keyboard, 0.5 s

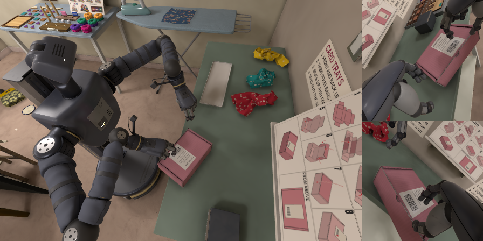R -105 698 304, 29 96 -2, 95 -29 -6, 44, tips 14 18 124, 24 76 125, 6 76 125, -10 40 66, -21 39 60. L -17 653 482, 5 100 1, -49 2 87, 51, tips 15 -14 124, 23 -80 126, 6 -80 125, -10 -40 66, -21 -39 60. Base. Camera 1605, -5 83 56, 100 6 0

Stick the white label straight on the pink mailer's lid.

R> d5 s3 e4 l3 z16 thumb 1 -7 0 index 0 8 0 middle 0 8 0 L> a5 r7 w45 k2 q6 j2 z16 thumb 0 9 0 index 0 -8 0 middle 0 -8 0
